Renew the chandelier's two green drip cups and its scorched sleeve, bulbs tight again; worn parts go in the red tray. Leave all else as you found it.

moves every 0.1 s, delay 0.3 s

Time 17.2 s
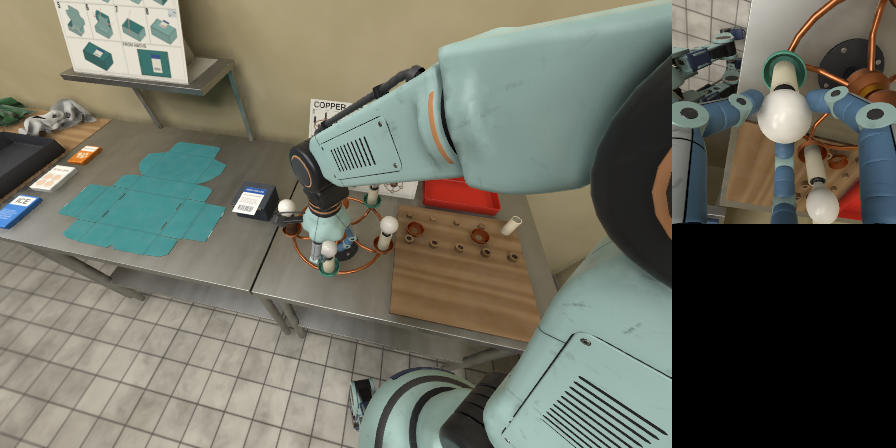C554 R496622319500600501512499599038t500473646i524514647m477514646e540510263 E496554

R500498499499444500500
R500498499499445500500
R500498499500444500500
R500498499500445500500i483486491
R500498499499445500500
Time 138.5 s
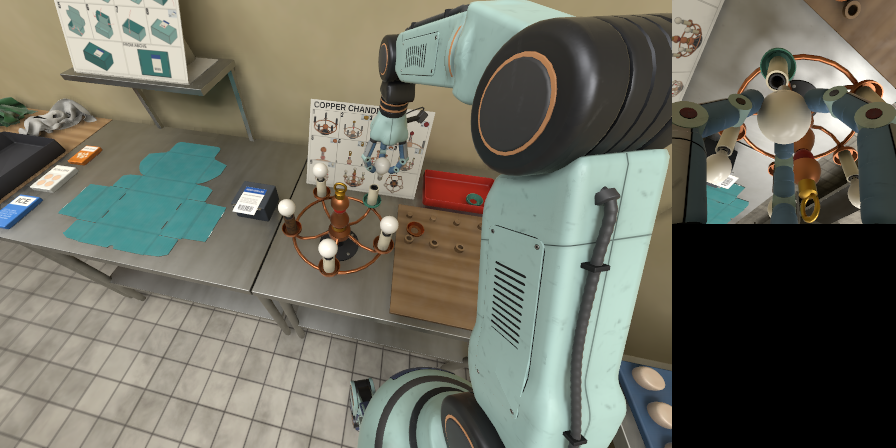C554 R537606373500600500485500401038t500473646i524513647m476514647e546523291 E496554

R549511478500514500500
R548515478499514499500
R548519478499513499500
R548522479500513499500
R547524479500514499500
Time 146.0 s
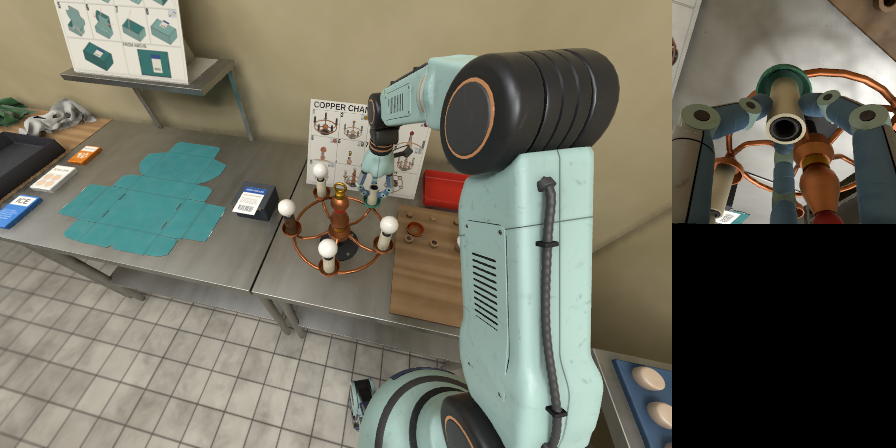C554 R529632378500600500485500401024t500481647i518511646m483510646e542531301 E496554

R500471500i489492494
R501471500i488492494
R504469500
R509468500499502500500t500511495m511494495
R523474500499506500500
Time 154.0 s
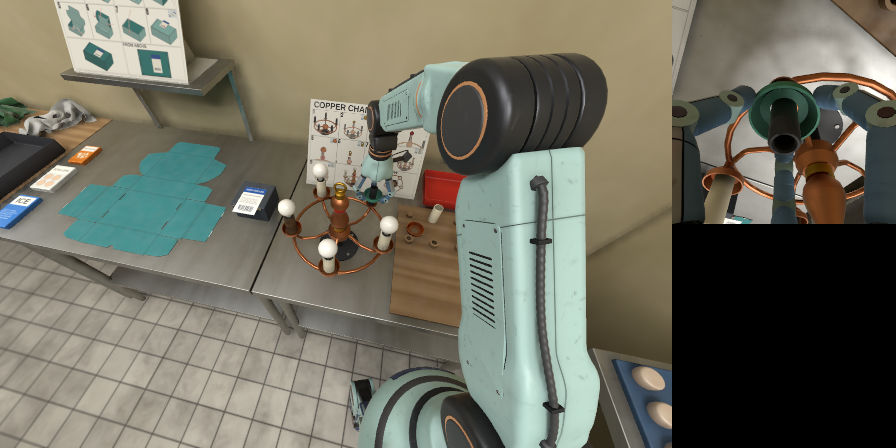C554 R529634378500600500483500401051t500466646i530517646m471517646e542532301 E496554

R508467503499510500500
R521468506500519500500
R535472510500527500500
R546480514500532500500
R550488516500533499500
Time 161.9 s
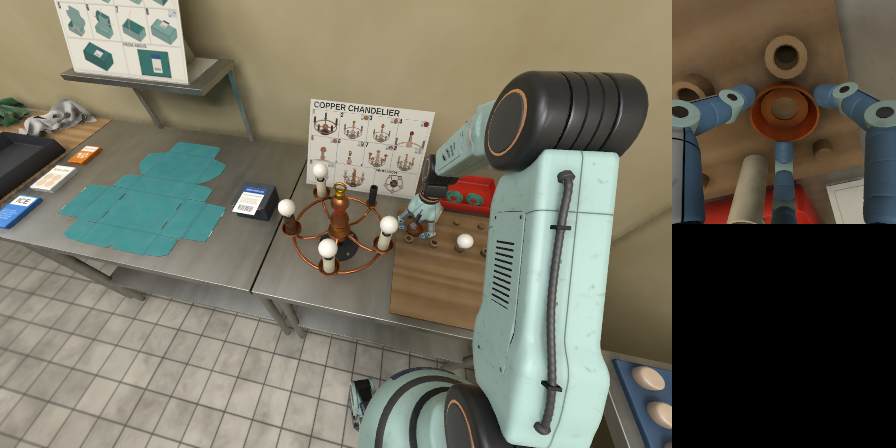C554 R567666365500600500457500590053t500466647i530517647m470517647e559539308 E496554

hold
Rm514492495
R500498500
R500488500
R498475501500498500500
R493463502500496500500
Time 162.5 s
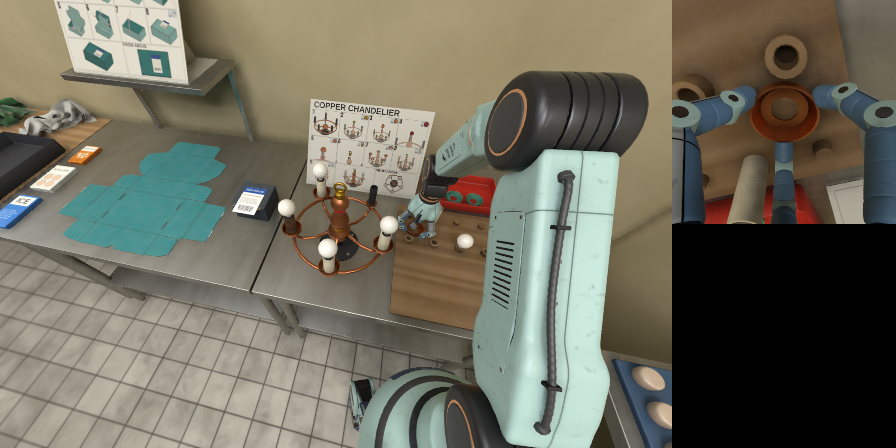C554 R567666365500600500457500590051t500467646i529517647m471517647e559538308 E496554

R487457504500495500500
R481455506500493500500
R477457507499492500500
R474459509499491500500
R471461510500490501500
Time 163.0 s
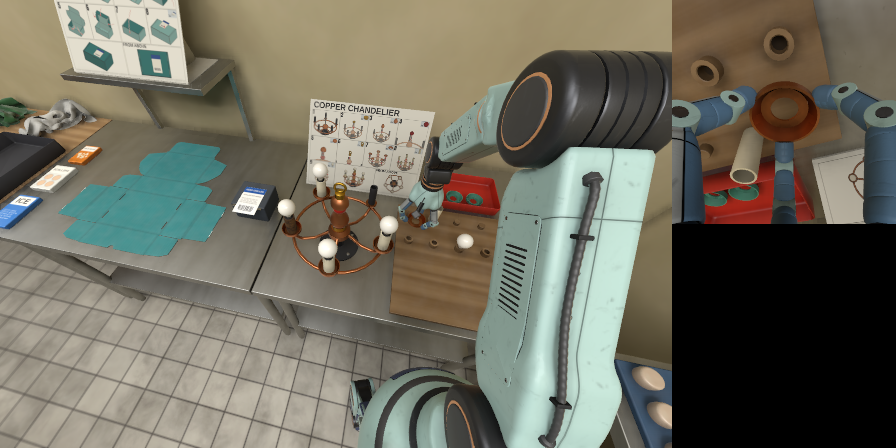C554 R562647367500600501450500587051t500467646i529517647m471517647e556529300 E496554

R469463510500490501500
R468465510500491500500m513491495
R465468512500490500500
R463473512499490500500
R466484511499491500500
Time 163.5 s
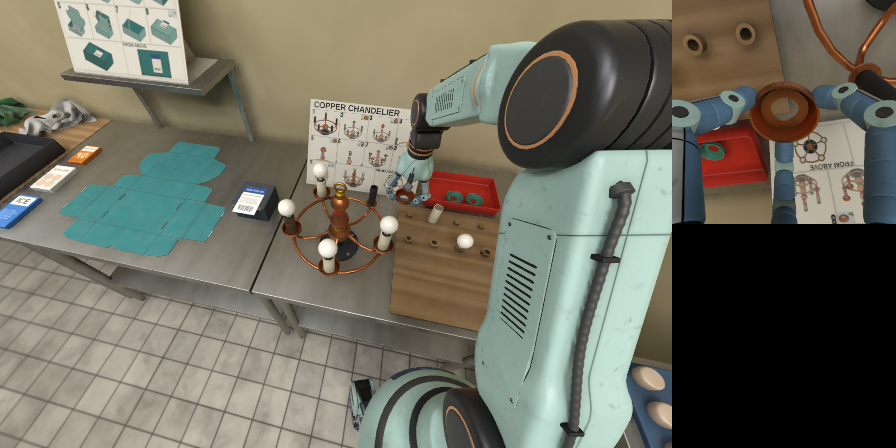C554 R546626372500600501435500576051t500467646i529517646m471517647e550524294 E496554

R472496509500492501500
R483508506500495501500
R493516502500498500500
R498512501
hold
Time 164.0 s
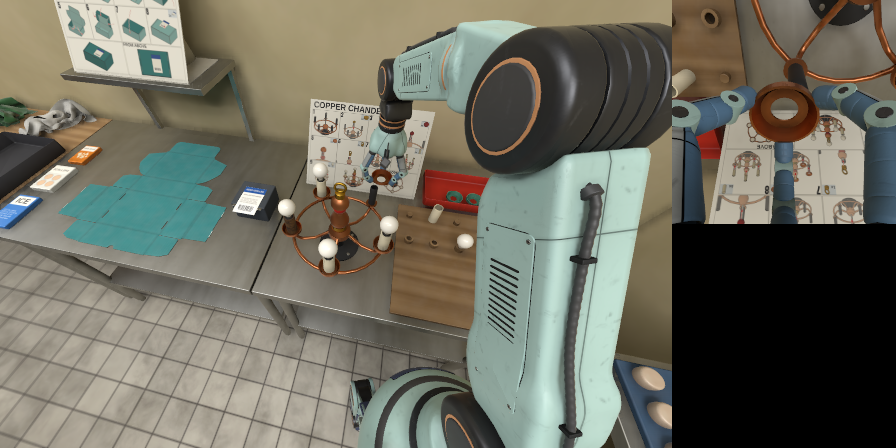C554 R530620377500600500425500566051t500467646i529517646m471517647e544527297 E496554

hold
hold
hold
R499507501
R498513501
R499513501
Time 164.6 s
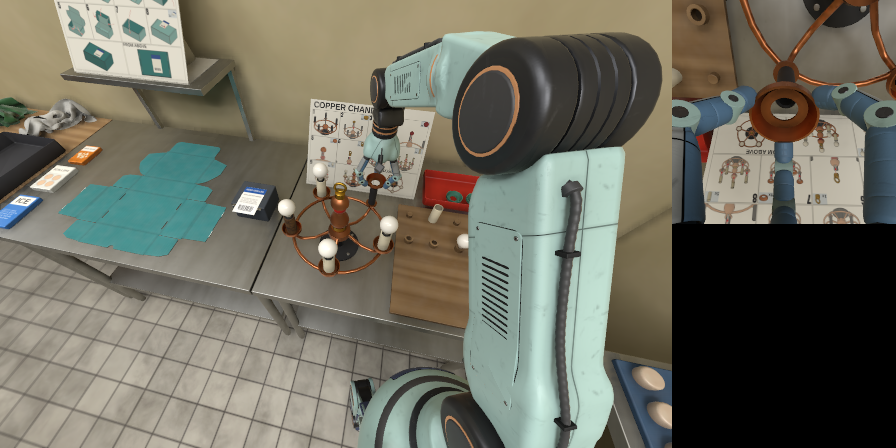C554 R529623377500600500424500565051t500467646i529517646m471517647e543528298 E496554

R500510500
R500512499
R500516500
R500522500
R500527500
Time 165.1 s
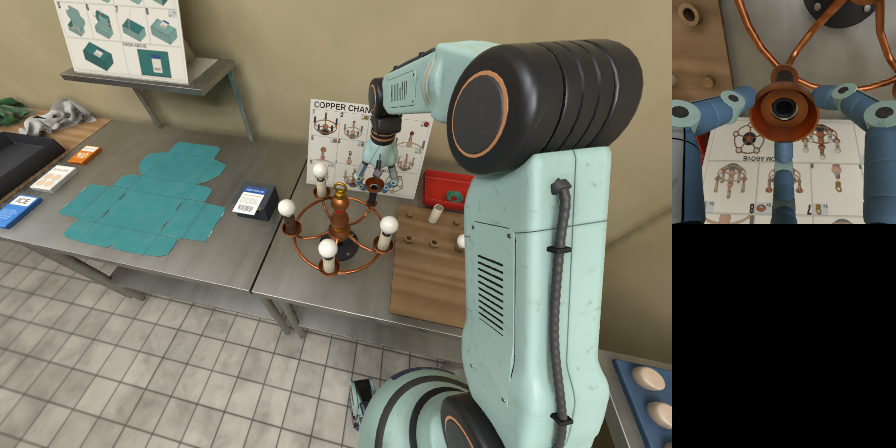C554 R529629377500600500424500565051t500467646i529517646m471517647e542530300 E496554

R500526500
R500523500
R500516499
R500510499
R500504500
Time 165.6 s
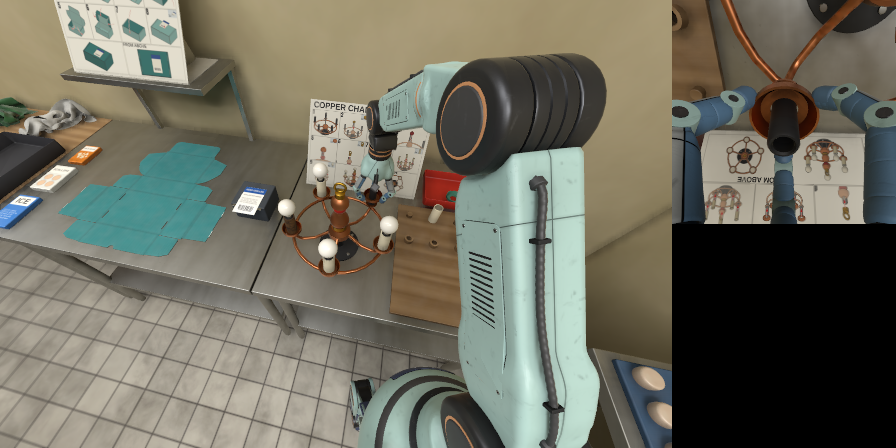C554 R529642377500600500424501565051t500467646i529517646m470516647e542535304 E496554

hold
hold
hold
hold
R500500500500499501500t500506499i493495498m508496498
Rt500501500i499500500m501500500
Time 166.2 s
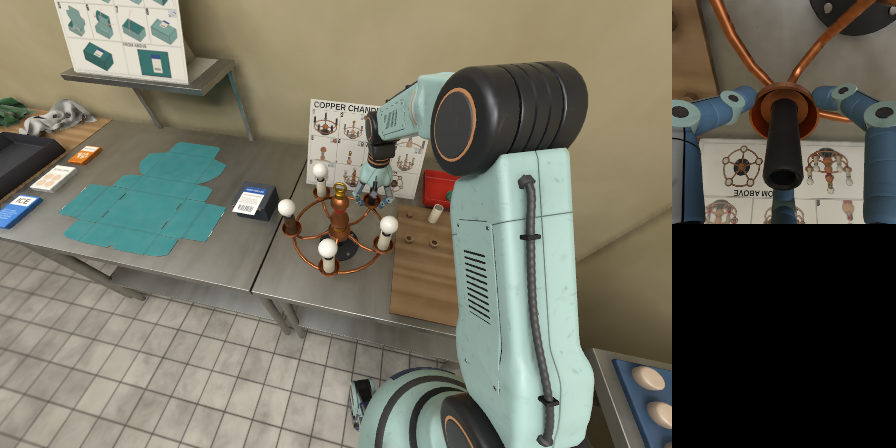C554 R529645377500600500424500565051t500467646i529517646m470516647e542536305 E496554

R500501500500499500500t500498500i502501500m498501500
R500499500t500496500i503502500m496502500
R500487500t500492500i507504500m494504500
R500474500i506503500m494504500
R500464500i504502500m497502500
R500459500
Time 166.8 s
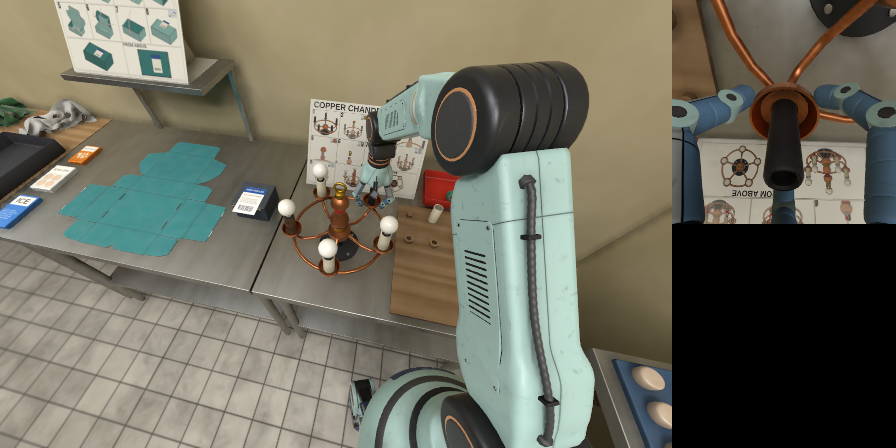C554 R529644377500600500423500564057t500464647i531519647m468518647e542535304 E496554

R501457500
R505457500500501500500t500506500i495497500m505497500
R518464500500504500500t500502500i498499500m502499500
R532474499499507500500t500506499i493496499m507496499
R543486499499510500500t500505500i496497500m505497500
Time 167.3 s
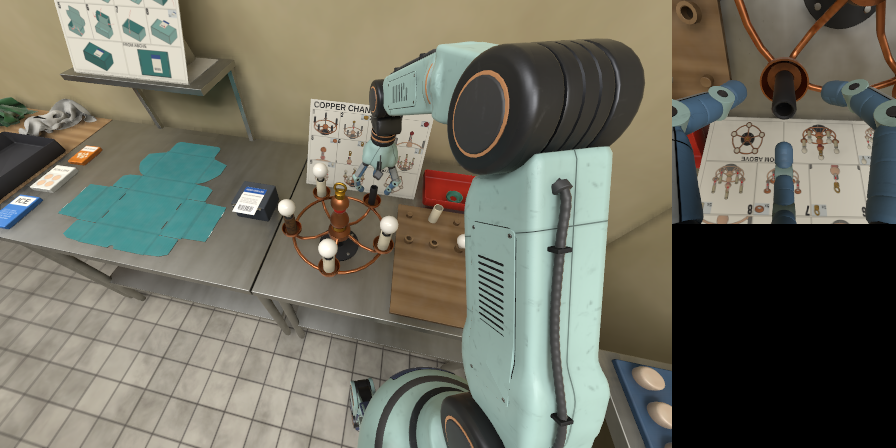C554 R529623377500600500423500564068t500458647i536521647m464521647e544527297 E496554

R548498499500511500500i496497500
R551508499500511500500t500504500i496498500m504498500
R550514499500511499500t500502500i499499500m501499500
R548520499500511499500t500505499i494497499m506497498
R546523499500510500500t500503500i498499500m502499500
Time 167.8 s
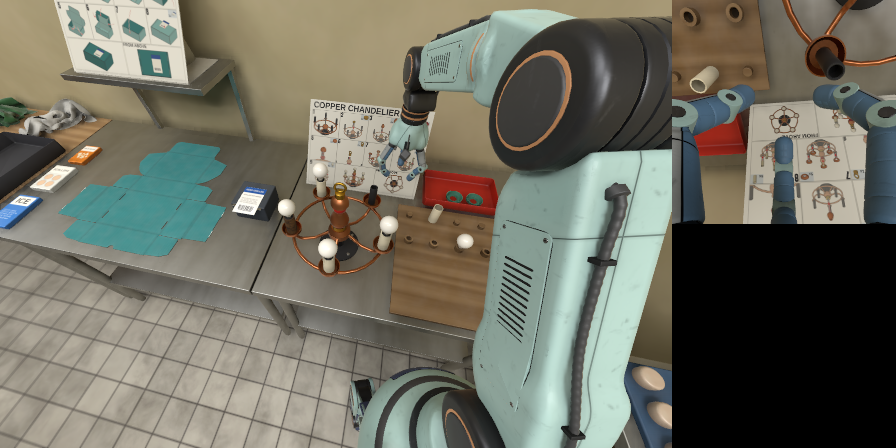C554 R549614377499600500434499576052t500466647i530517646m471517647e552525294 E496554

R543527499500509500500t500504499i495497499m505497499
R540532499500509499500t500499501i501500501m499501501
R535536499500508499500t500500501i501500501m499500501
R529538499500507499500
R519534499
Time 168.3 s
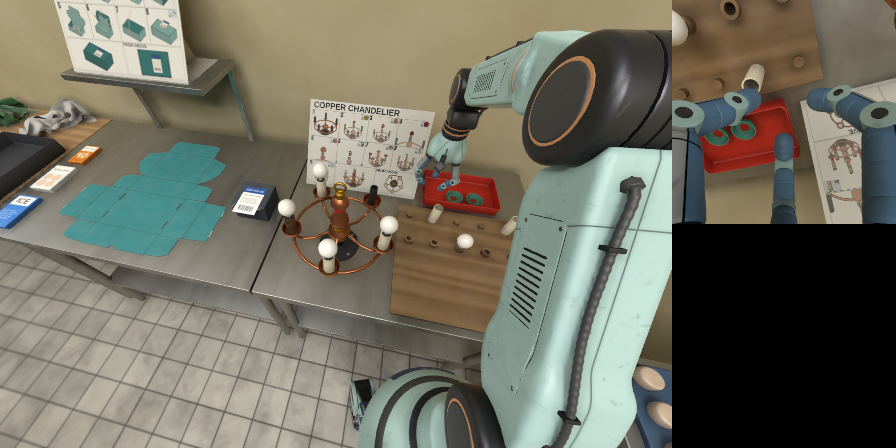C554 R574627376499600500450500587041t500471646i525514646m475514646e562529299 E496554

R509526499501502500500
R503515500
R500505500
hold
hold
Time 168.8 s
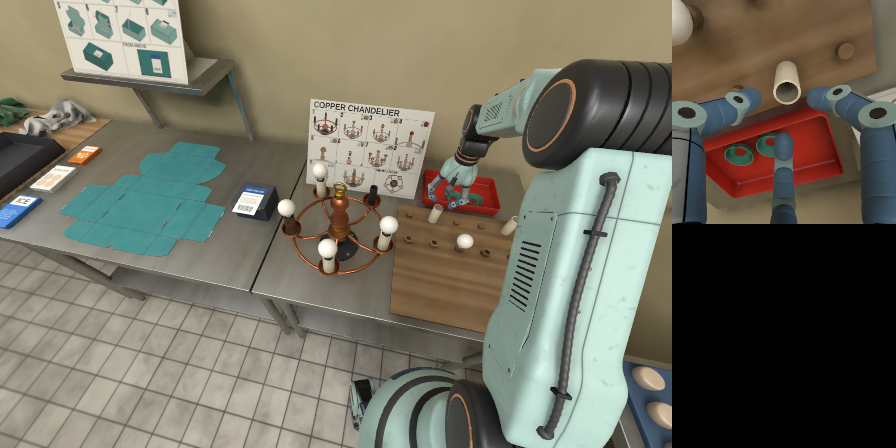C554 R586644376499600500458500591044t500470647i526515647m474515647e567536304 E496554

hold
R499508501
R499518502
R499523502
R499523502t500506500i495497500m505497500
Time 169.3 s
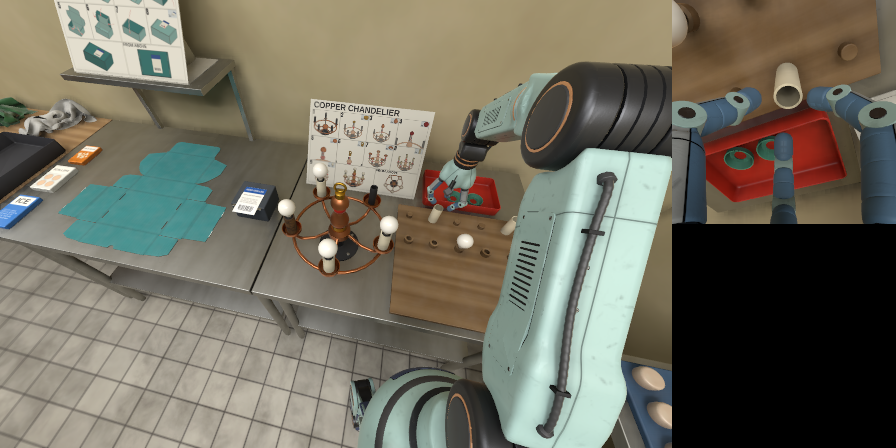C554 R585647376500600500458499591044t500470647i526515647m474515647e567536305 E496554

R499520501
R499517500t500506500i495497500m505497500
R500510499t500506500i495497500m506497500
Rt500506500i495497500m505497500
Rt500506500i495497500m506497500
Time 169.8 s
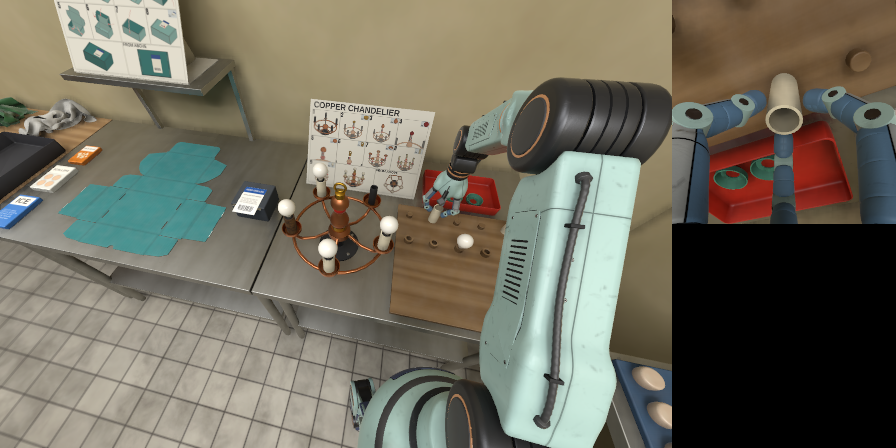C554 R585657377500600500458500591032t500477647i521512647m478512647e568542310 E496554

Rt500502499i498499499m502499499
Rt500506497i493496496m508496496
Rt500510495i488493493m513493493
Rt500512494i485491492m515491492
Ri486492493
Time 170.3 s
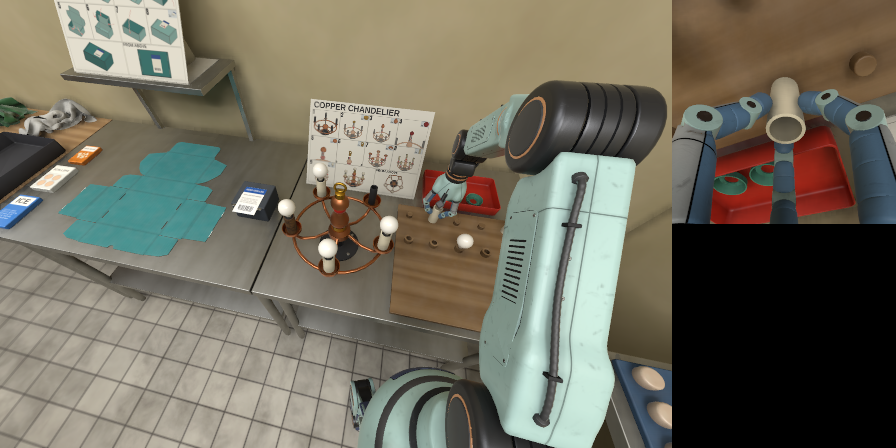C554 R585657376500600500458499591025t500481647i518510647m482511647e568542310 E496554

hold
hold
R500492500
R500483500
R500477500
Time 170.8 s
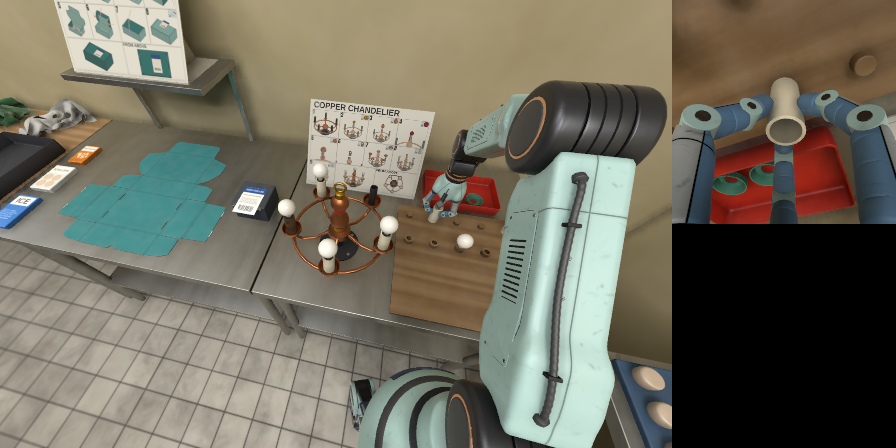C554 R585657376500600500458500591024t500482646i518510646m482510647e568542310 E496554

R498475500
R493467501499498500500
R486460501499496500500
R478458500500495500500
R471458500500494500500
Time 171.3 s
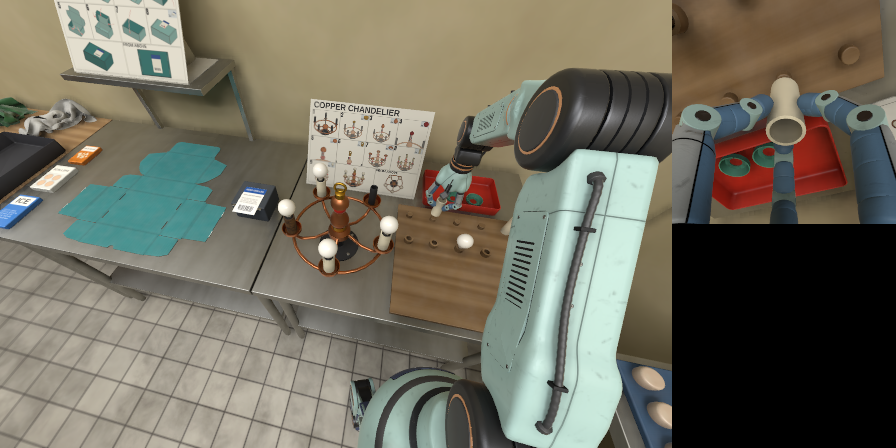C554 R584645377500600500457500590024t500482646i518510646m482510647e566536305 E496554

R467461500499493500500
R464464501499492500500
R462466501500492500500
R460468501500491500500
R458470500500490501500
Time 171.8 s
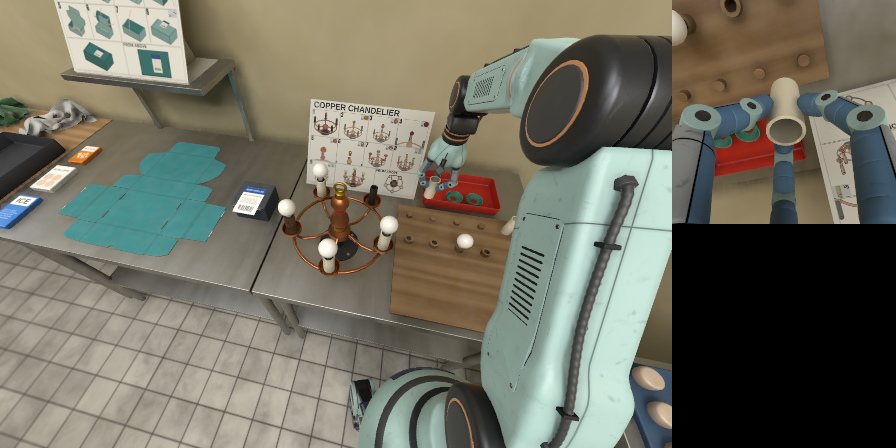C554 R568623377500600500446500584024t500482646i518511646m482510647e558527297 E496554

R455473500499490501500
R454479501499490500500
R453485501500490500500
R457497500500491501500
R465510500500492501500
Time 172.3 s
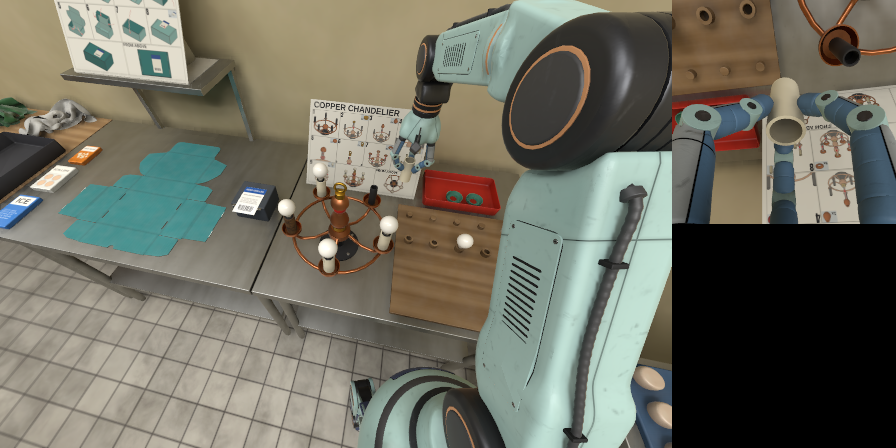C554 R545607377500600500432500573024t500482646i518511646m482510647e549524293 E496554

R479520501
R492522500500498500500
R498514500
R500505500m515492492
hold
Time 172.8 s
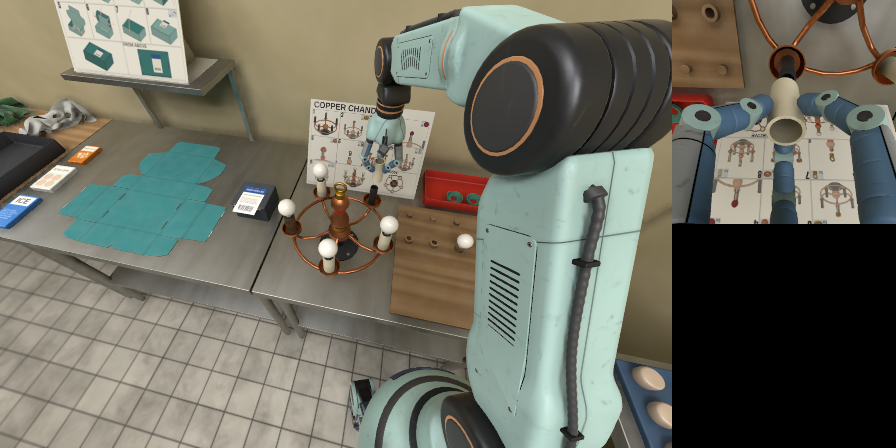C554 R529613377500600500424500565024t500482646i518511646m482510647e543526295 E496554

hold
hold
R500507500
R499513500
R499513500
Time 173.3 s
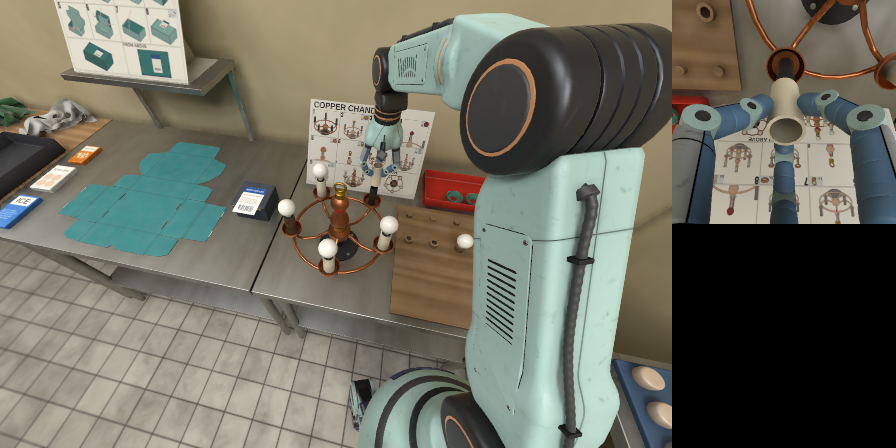C554 R529614377500600500424500565024t500482646i518510646m482510646e543526295 E496554

R500510500
R500511499
R500514499
R500520500
R500526500
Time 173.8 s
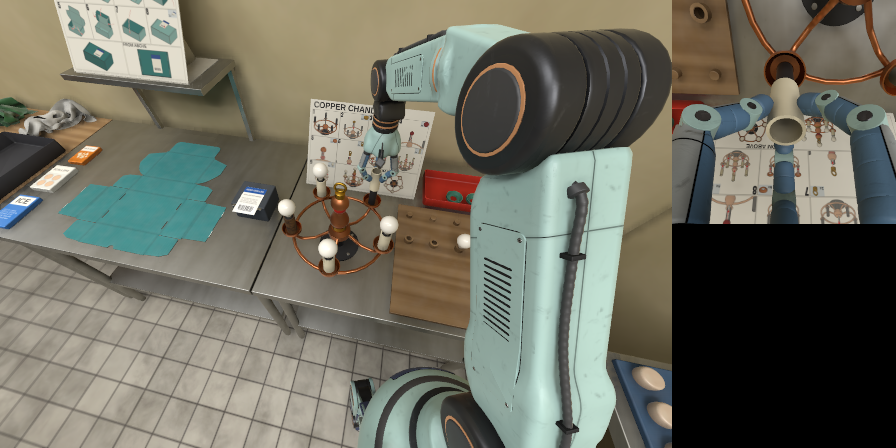C554 R529620377500600500424500565024t500482646i518510646m482510646e543527297 E496554

R500527500
R500523500
R500516499
R500510499
hold
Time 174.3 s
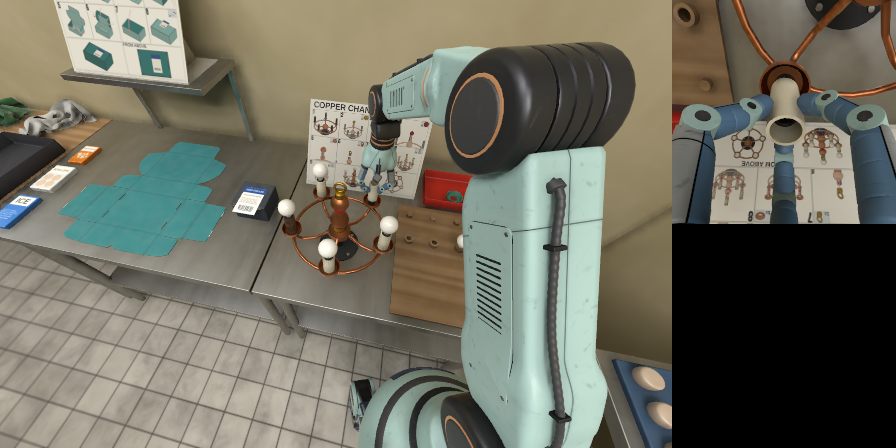C554 R529633377500600500424500565024t500482646i518510646m482510646e542531301 E496554

hold
R500501500
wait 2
Rt500508497i490493495m511494495
R499501500500499500500t500503499i496498499m504498499
Rt500499500i501501500m499500500
R500498500t500497500i503502500m498502500
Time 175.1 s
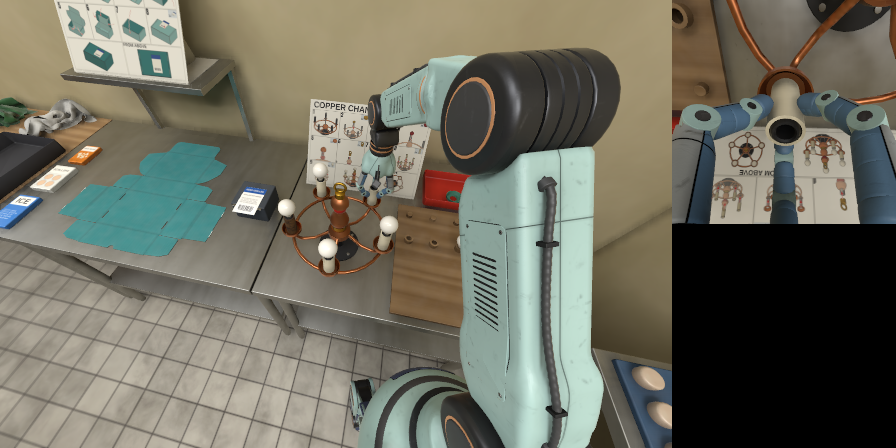C554 R529635377500600500424500565024t500482646i518510646m482510646e542532302 E496554

R500487500t500495500i505503500m496503500
R501474500t500492500i506503500m494504500
R504464498500501500500t500494500i504502500m496502500
R511462495500503500500t500495500i504502500m496502500
R525468490500506500500t500490500i508505500m492504500
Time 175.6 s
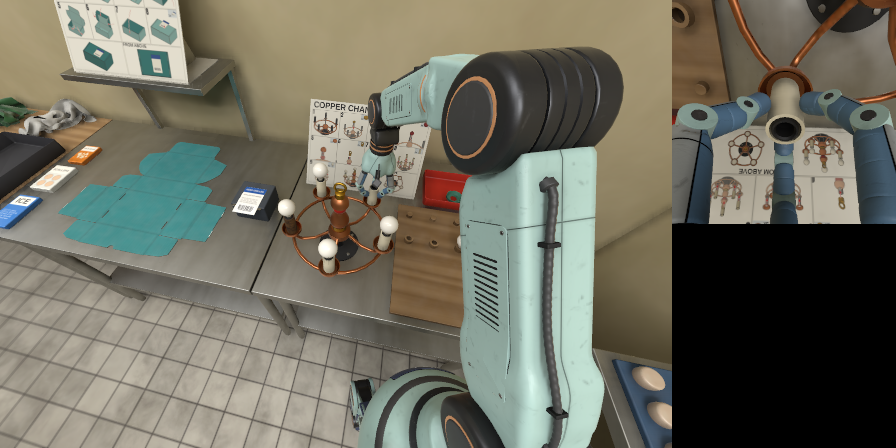C554 R529629377500600500423500564035t500476647i522513646m478513647e543530299 E496554

R538478484499508500500m493504500
R546488480499510500500i506503500
R548496479500511500500
R547502478500512500500
R547506479499512500500
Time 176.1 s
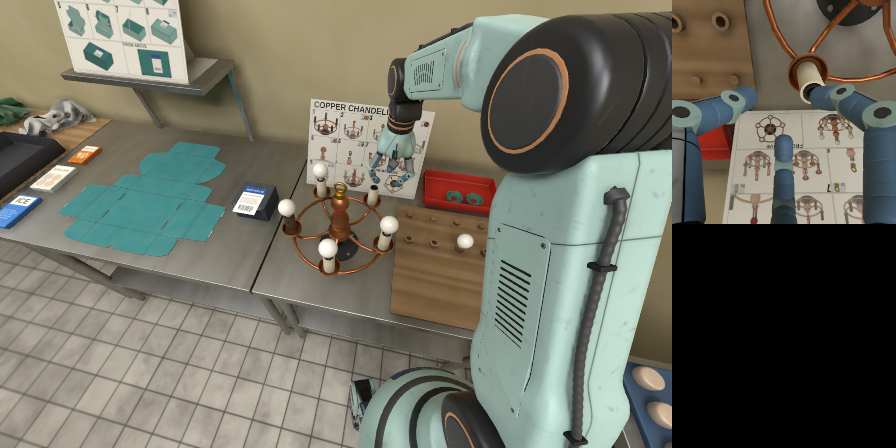C554 R542616372500600500430500571054t500464647i530518647m470517647e549521290 E496554

R547509479499512499500
R547512479500512499500
R546516479500513499500
R545518480499513499500
R543521481499512500500
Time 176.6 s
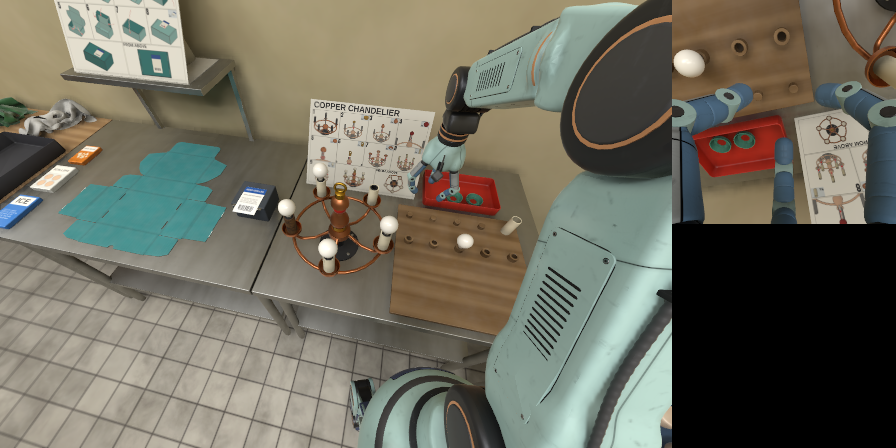C554 R567618360499600500447500585057t500463647i532518647m468518647e558517282 E496554

R541525482500511500500
R537531484500511499500
R532534486500510499500
R521531491500506499500
R511526495500503499500
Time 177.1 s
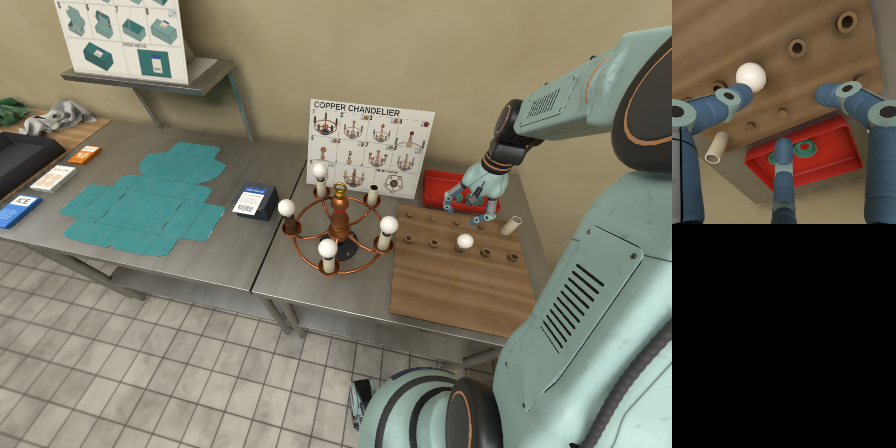C554 R593632349499600500470500595057t500463647i532518647m468518647e567519284 E496554

R504515498
hold
hold
hold
R499500500500501500500
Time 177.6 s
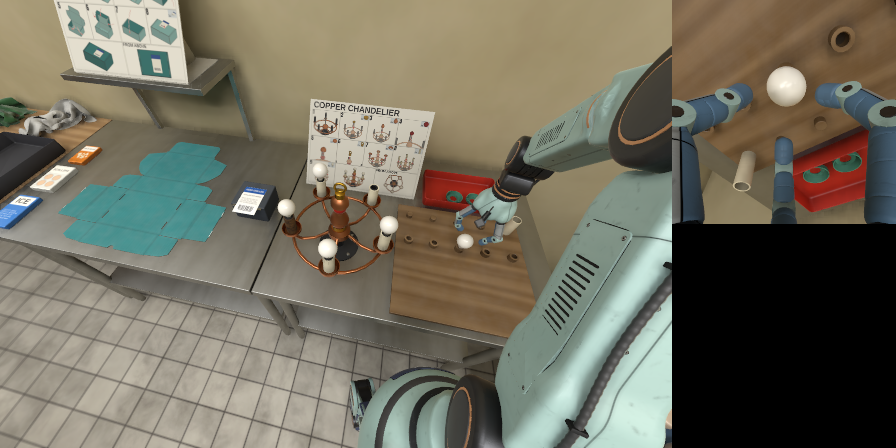C554 R599643346500600500476500597057t500463647i532518647m468518647e571522288 E496554

hold
R500500500
hold
R500502500
R500510501
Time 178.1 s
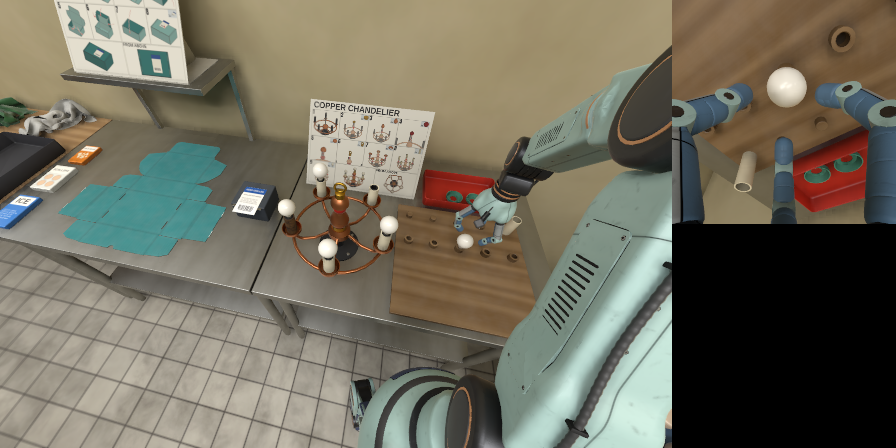C554 R599643346500600500477500597057t500463647i532518647m468518647e571522288 E496554

R499518501
R499522501
R500523501t500505500i496498500m505497500
R500521501
R500518500t500505500i496498500m505497500
R500510500t500505500i496498500m505497500
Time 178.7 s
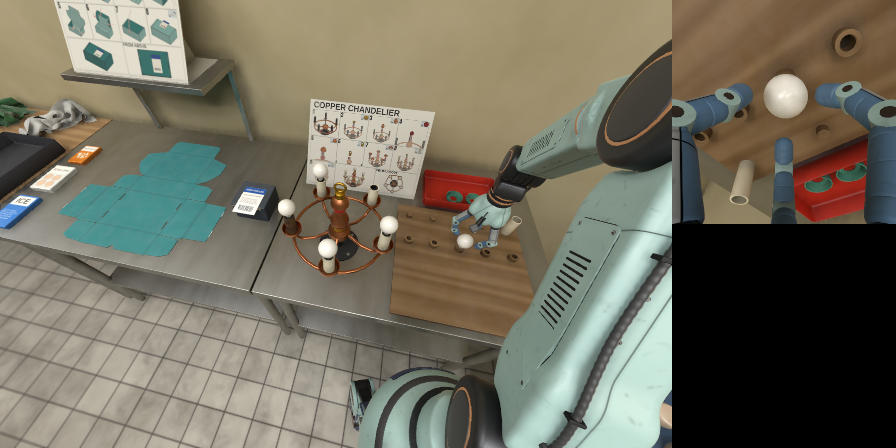C554 R599651346500600500477500597057t500463647i532518647m468518647e573526293 E496554

R500504500t500505500i496498500m505497500
Rt500505500i496497500m505497500
Rt500503500i499499500m502499500
Rt500506498i493496498m508496497
Rt500511495i485492494m515492493
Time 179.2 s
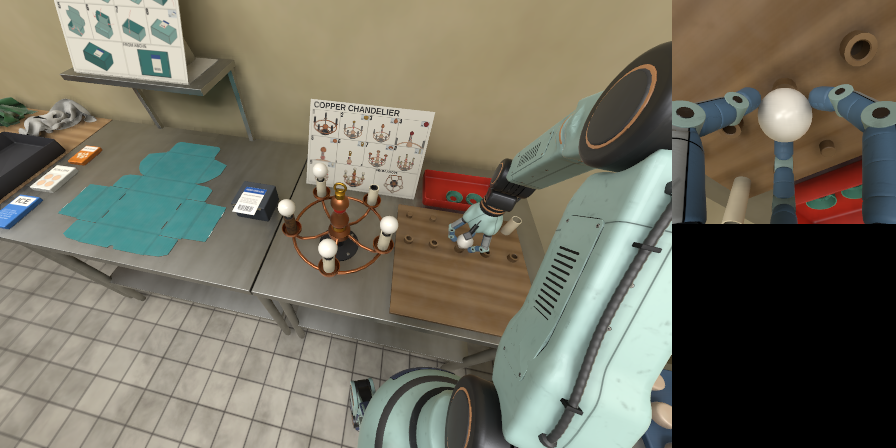C554 R599657347500600500477500597042t500472647i526515647m476514647e574529296 E496554

Rt500516493i480488490m520488489
hold
Ri481489491m518489491
Rt500514495
R500498500
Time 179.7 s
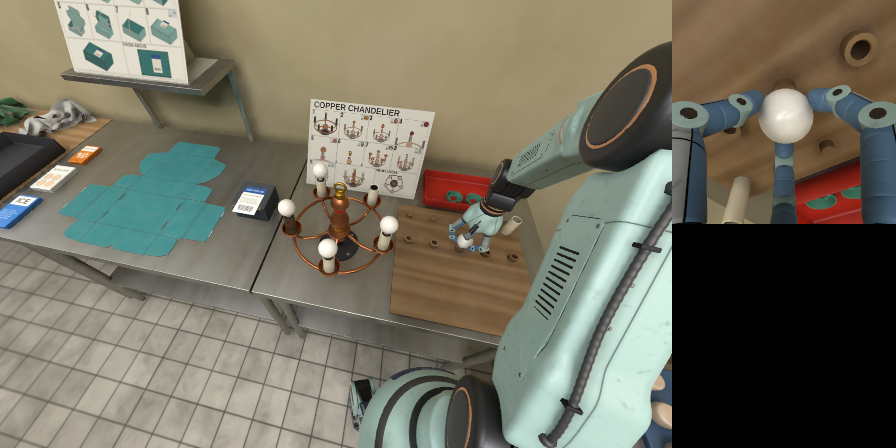C554 R599657347500600500477500597038t500474646i525514646m478513646e574529296 E496554

R500492500
R500484500500499500500
R500479500500497500500
R498476501500493500500
R491468504500480500500
R482461508500468500500
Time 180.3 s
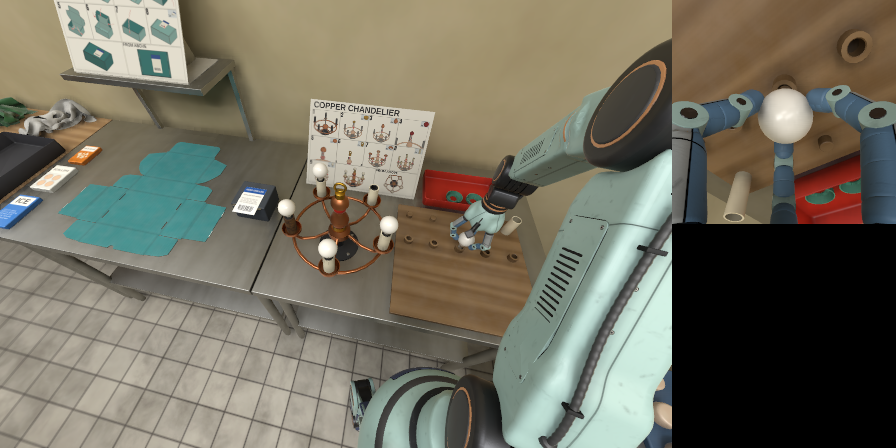C554 R599652347500600500476500597038t500473646i525514646m478513646e573526292 E496554

R474459511500460501500
R468462514499456501500
R464464517499454500500
R461467517500454500500
R459469518500453501500
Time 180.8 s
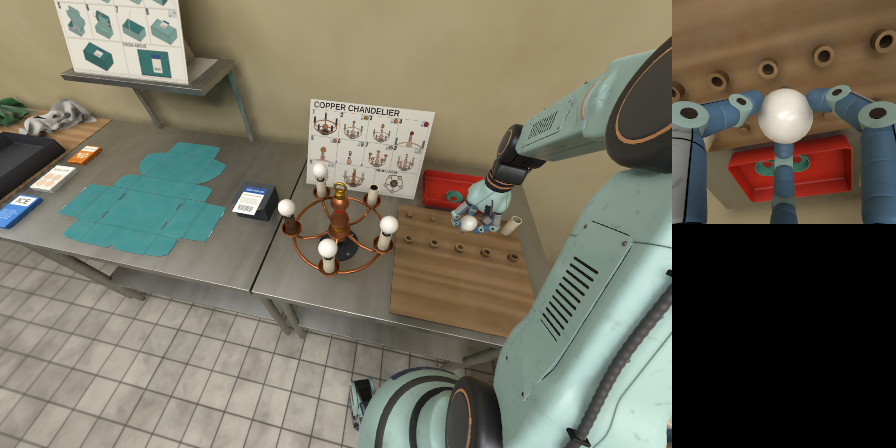C554 R588631352500600500425500566038t500473646i525514646m478513646e565519284 E496554

R458472519500453501500
R457474520500454501500
R456476520500453501500
R455479519500453501500
R455482520500454501500
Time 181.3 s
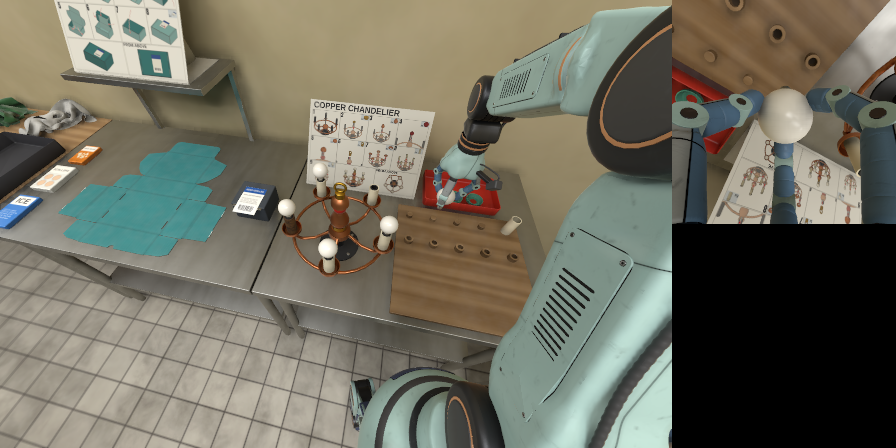C554 R566615361500600500401500485038t500473646i525514646m478513646e556517282 E496554

R453485521500454500500
R452490521500454500500
R456501519500457501500
R462511517500461501500
R476520511500471501500
